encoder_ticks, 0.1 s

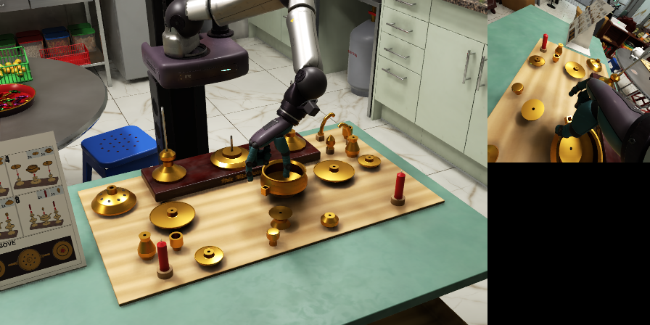R joints -48 74 -62 78 23 57 107, 623 13 104, 22 -6 -97, -21 -98 2, 48, tips 15 3 124, 15 90 125, 7 43 74, -10 40 66, -22 39 59. Torso joints 726. Base. Camera 1672 -467 809, -80 32 -50, 39 92 -3
1497,2891,1344,2933,2311,2696,3265,48,15,3,124,15,90,125,7,43,74,-10,40,66,-22,39,59,726,0,0,2048

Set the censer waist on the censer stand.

1597,2944,1372,2764,2306,2737,3240,48,15,3,124,15,89,125,7,44,73,-10,40,65,-21,39,59,726,0,0,2048
